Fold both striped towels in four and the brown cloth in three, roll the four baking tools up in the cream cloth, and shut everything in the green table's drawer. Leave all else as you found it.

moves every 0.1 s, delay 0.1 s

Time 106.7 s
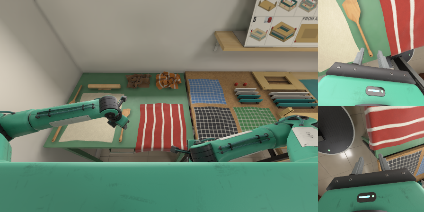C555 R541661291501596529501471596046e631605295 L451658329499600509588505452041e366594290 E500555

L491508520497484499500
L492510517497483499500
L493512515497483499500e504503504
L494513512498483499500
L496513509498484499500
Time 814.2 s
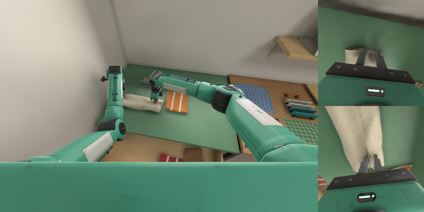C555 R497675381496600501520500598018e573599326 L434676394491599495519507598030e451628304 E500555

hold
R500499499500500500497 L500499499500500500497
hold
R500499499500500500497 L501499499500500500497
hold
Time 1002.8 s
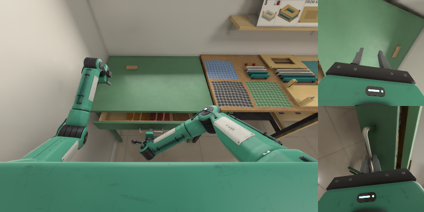C555 R489704340501559581501419559012e564619313 L418651411501591542501458591045e410628298 E500555

R502498517506500500500
R502498517506500499500
R502498517505500499500
R502499516505500500500
R502499515
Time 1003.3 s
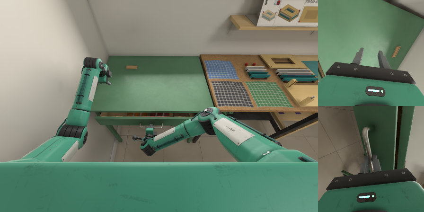C555 R489704349501551586501414551012e563620313 L418651411501591542501458591045e410628298 E500555

R502499514
R502499514
R502499512
R502499509
R502499507
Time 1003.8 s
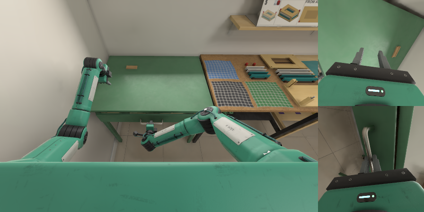C555 R489703355501550587501413550012e562619314 L418651411501591542501458591045e410628298 E500555

R502499505
R502499503e497497502
hold
R502499501
hold
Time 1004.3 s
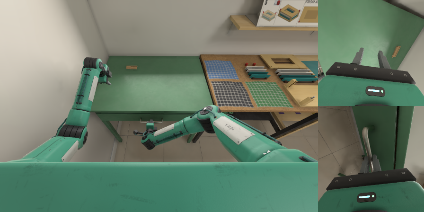C555 R489704357501550587501413550012e562618314 L418651411501591542501458591045e410628298 E500555

hold
R502499501
R502499503
R502499505
R502499506
R502499506
R502499505
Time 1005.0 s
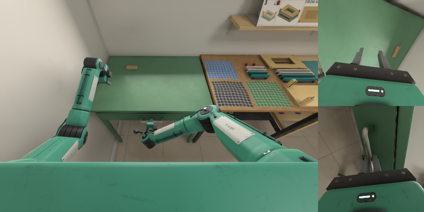C555 R489704359501550587501413550012e562618314 L418651411501591542501458591045e410628298 E500555

R502499505
R502499505
R502499506
R502499506
R502499506
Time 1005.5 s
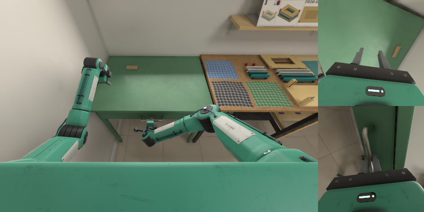C555 R489704362501550587501413550012e561618315 L418651411501591542501458591045e410628298 E500555

R502499506
R502499505
R502499504
R502499503
R502499502
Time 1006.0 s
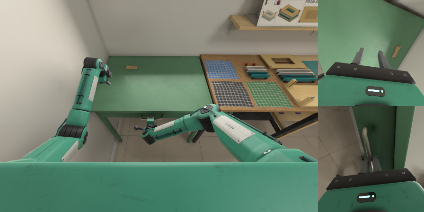C555 R489704365501550587501413550012e561617315 L418651411501591542501458591045e410628298 E500555

R502499501
R502499500
R502499500
R502499501
R502499502
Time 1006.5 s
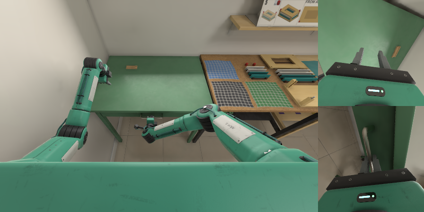C555 R489704367501550587501413550012e561617315 L418651411501591542501458591045e410628298 E500555

R502499502
R502499503
R502499504
R501499500500500500500
hold
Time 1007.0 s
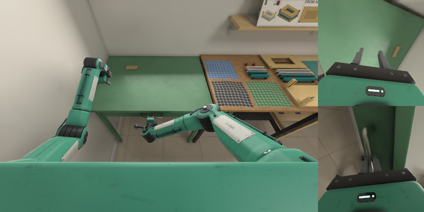C555 R489704367501550587501413550012e561617315 L418651411501591542501458591045e410628298 E500555

hold
hold
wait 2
R502499500500500500524
hold
hold
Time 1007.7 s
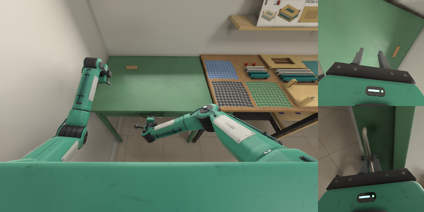C555 R490704367501550587501413550034e561617315 L418651411501591542501458591045e410628298 E500555

hold
hold
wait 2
R501499499501500500500
hold
hold
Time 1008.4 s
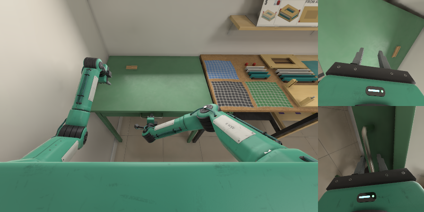C555 R490704367501549587501413549036e561617315 L418651411501591542501458591045e410628298 E500555

R500497495
R500494490
R500492485
R500489482499500500500
R499486477
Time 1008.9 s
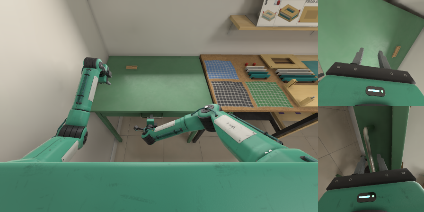C555 R489701362501550587501413550036e562617315 L418651411501591542501458591045e410628298 E500555

R500483475499500500500e506496504
R502482474498501500500e507494505
R504481475496501500500e509493505
R505481475496500500500
R507481476496500500500
